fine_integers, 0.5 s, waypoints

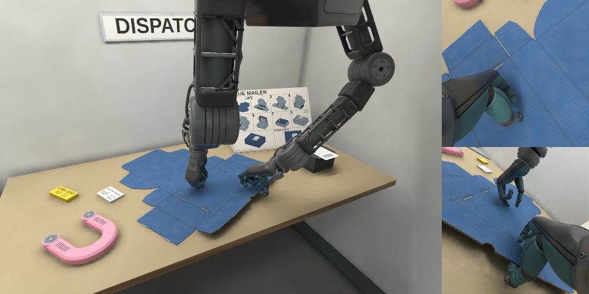R 140 -64 12, 13 0 -99, 99 1 13, 29, tips 16 16 107, 16 77 107, 6 43 74, -10 40 66. L 319 7 23, 2 -61 -80, -1 -80 61, 11, tips 15 -27 124, 15 -63 124, 6 -43 75, -10 -40 67. Base. Camera -262 647 577, 55 -72 -43, -79 -61 0
13965,-6413,1154,21368,21649,1407,2896,1635,1643,10671,1597,7734,10745,625,4345,7419,-981,4029,6612,31899,736,2329,24905,13,257,1099,1513,-2705,12394,1544,-6264,12382,636,-4344,7456,-1025,-4022,6656,0,0,0

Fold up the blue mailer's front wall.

19756,-6396,5773,21379,21660,1377,2883,1609,1649,10592,1561,7742,10744,626,4345,7428,-981,4029,6621,31174,936,1129,24935,69,63,2922,1442,-2632,12457,1052,-9939,12423,624,-4408,7410,-1027,-4021,6666,-1,-9,2
